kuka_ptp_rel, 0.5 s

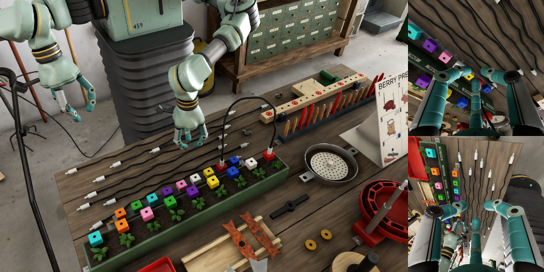R joints 94 73 -75 124 -121 114 39, 411 -340 299, 21 11 -97, -90 42 -15, 36, tips 0 -27 146, 22 13 146, -22 13 146. L joints 94 -1 -108 73 -107 88 -148, 517 -70 136, 0 0 -100, -96 26 0, 22, tips 0 19 147, 16 -10 147, -16 -10 147. Torso joints 370. Base. Camera 1105 -363 802, -62 36 -70, 51 86 0

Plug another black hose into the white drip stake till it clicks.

R: GRIP(36.0)
L: PTP_REL {A1 -4.28, A2 -1.33, A3 -1.74, A4 -3.16, A5 -1.37, A6 -3.31, A7 0.48}
L: GRIP(22.3)
